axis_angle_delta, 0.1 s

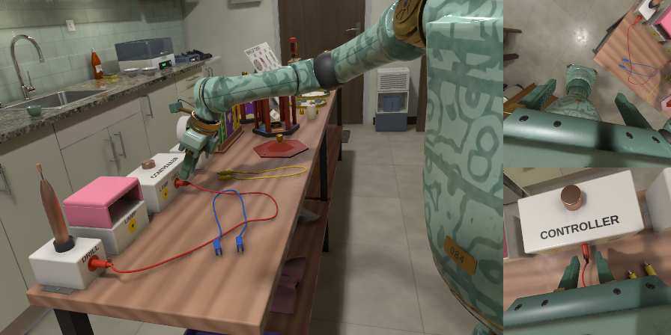R 510 -509 65, 43 -18 -89, -38 -92 1, 29. L 412 -5 437, 0 0 -100, 0 -100 0, 110. Base. Camera 444 367 406, -10 -92 -37, -99 14 -9

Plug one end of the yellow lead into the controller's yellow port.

right position: -3.4 -1.4 2.2; rotation: 0.00 -0.09 1.00 5.0
left position: 0.0 0.0 0.0
base: 0.0 0.0 0.0
